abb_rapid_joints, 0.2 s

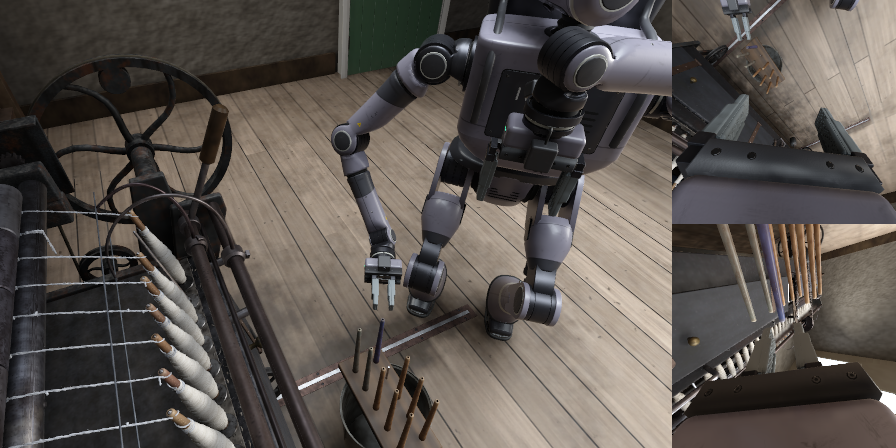R joints 4 42 -69 78 -103 -53 149, 391 -242 500, 96 26 -9, -26 97 1, 28. L joints 118 -10 -98 51 -61 98 -119, 462 -58 947, 0 0 -100, 0 100 0, 94. Torso joints 195. Camera 1015 -168 1345, -69 -22 -69, -32 95 2
T_ROB_R: MoveAbsJ [4.3,42.0,-69.0,78.2,-103.0,-53.1,149.2], vmax, fine, tool0;
T_ROB_R: g_MoveTo 28.0;
T_ROB_L: MoveAbsJ [117.6,-9.6,-97.8,51.3,-61.1,97.6,-119.1], vmax, fine, tool0;
T_ROB_L: g_MoveTo 94.0;
Set_torso [195.2];

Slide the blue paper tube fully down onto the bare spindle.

T_ROB_R: MoveAbsJ [7.3,39.0,-69.3,73.4,-103.7,-51.7,151.2], vmax, fine, tool0;
T_ROB_R: g_MoveTo 22.0;
